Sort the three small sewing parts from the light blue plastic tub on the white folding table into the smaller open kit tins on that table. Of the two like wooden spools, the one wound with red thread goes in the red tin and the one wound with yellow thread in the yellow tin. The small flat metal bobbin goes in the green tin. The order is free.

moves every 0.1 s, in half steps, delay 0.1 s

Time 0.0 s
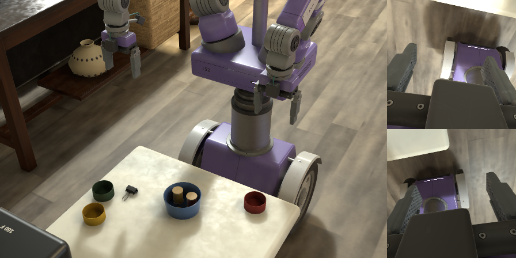C536 R443691586500600500415500553094e472607650 L553699534500600500415500553094e590604588

hold
R500506500 L500506500
R500518500e500518500 L500518500e500518500
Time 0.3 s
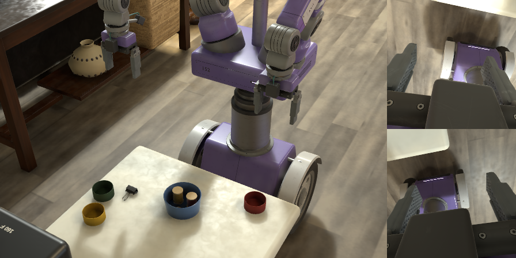C536 R443691586500600500415500553094e472607650 L553699534500600500415500553094e590604588

R500536500e500536500 L500536500e500536500
R500548500e499544498 L500546500e499544498
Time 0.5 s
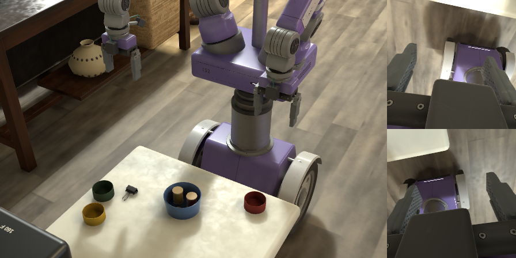C536 R443694586500600500415500553094e472608650 L553703534500600500415500553094e590605587

R500548500e499542498 L500548500e499542496
R500542500e500540500 L500544500e499540498
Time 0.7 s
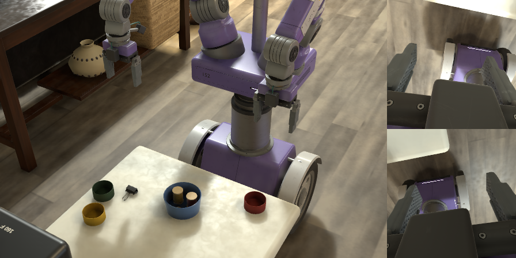C536 R443701586500600500415500553094e472615650 L553709534500600500415500553094e590613587

R500540500e500540500 L500540500e500540500
R500532500e501538502 L500530500e501538504
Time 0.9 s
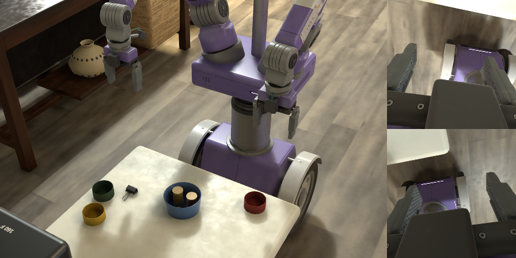C536 R443705586500600500415500553094e472618650 L553713534500600500415500553094e590615587

R500516500e501528504 L500516500e502526506
hold
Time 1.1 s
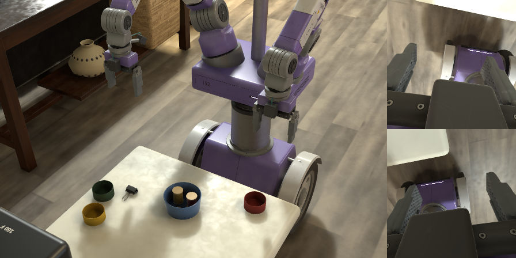C536 R443708586500600500415500553094e472622650 L553716534500600500415500553094e590619587

hold
hold
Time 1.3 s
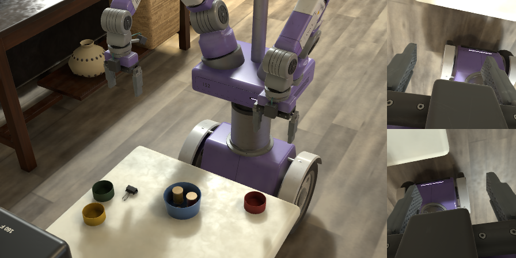C536 R443707586500600500415500553094e472623650 L553716534500600500415500553094e590620588

L500502500
L499502498500500500460
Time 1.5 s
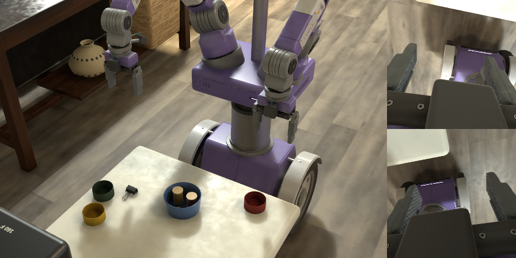C536 R443708586500600500415500553094e472623650 L553716534500600500415500553094e590620588

L478508493500508500460
L452516483498518501460
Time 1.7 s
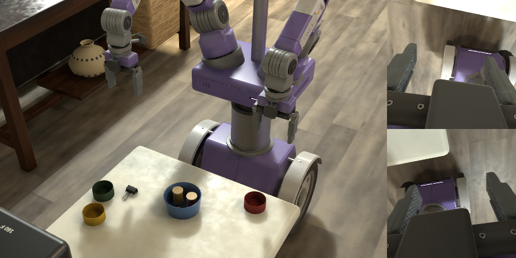C536 R443708586500600500415500553094e472623650 L552716533500600500415500553094e590620587

L429526472498530501500
L413532465497540503500
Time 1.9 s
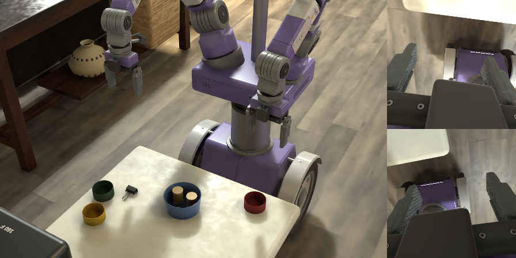C536 R443708586500600500415500553094e472623650 L546718531500600499421500561089e587622585

L407538465498548505460
L407540465496554506471
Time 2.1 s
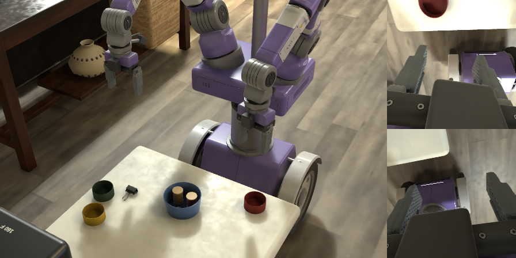C536 R443708586500600500415500553094e472623650 L536722527498600499432500573060e581627579

L407542465496556506500
L409544464496558506500
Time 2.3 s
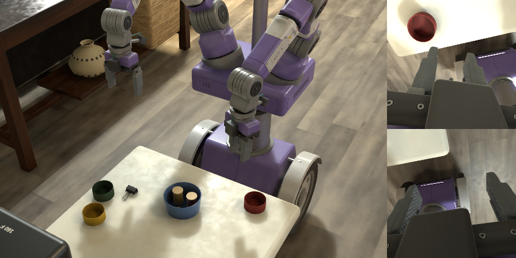C536 R443708586500600500415500553094e472623650 L526727523496600498449499586038e575632574

L411548463498558505500
L412550465498554505500
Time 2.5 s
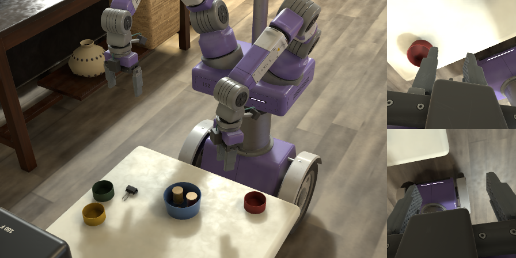C536 R443708586500600500415500553094e472623650 L515732519494600499469500595038e569640569

L416552466498548505500
L421552468498544505500
